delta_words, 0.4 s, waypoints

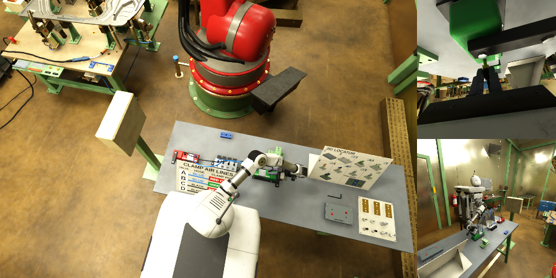R 413 1530 403, -70 69 19, -26 1 -97, 14. Base. Camera 1615, -2 92 40, 100 2 0

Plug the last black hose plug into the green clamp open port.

R left 1 down 28 tipnear 1 tipright 1 close 13
